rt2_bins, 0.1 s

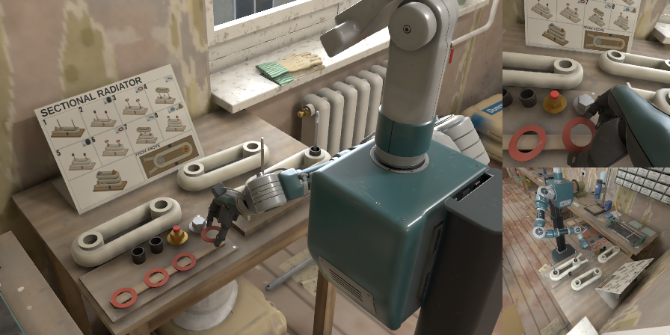R 520 7 45, 16 42 -89, 93 -36 0, 38, tips 15 5 124, 15 72 126, 7 43 69, -10 40 61, -21 39 55. Base. Camera -289 554 941, 62 -52 -59, -65 -76 -1

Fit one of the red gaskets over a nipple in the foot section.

0 131 116 141 127 128 125 195 128 128 128 128 128 128 128 128 127 128 129 127 128 128 128 128 128 128
